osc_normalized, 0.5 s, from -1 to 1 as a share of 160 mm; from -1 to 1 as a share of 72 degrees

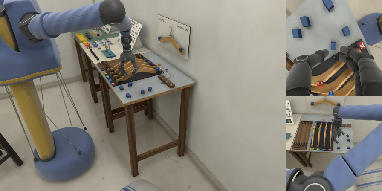R 611 -297 918, 0 0 -100, -81 59 0, 32, tips 0 -28 177, 15 26 178, -15 26 178. Base. Camera 151 -1672 1651, 32 78 -54, 91 -40 -4

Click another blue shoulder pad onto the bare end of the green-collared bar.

[-0.012, 0.000, -0.180, -0.002, 0.002, 0.007, 0.59, 0.000, 0.000, 0.000, 0.000, 0.000, 0.000, 0.000, 0.000, 0.000, 0.000, 0.000, 0.000]
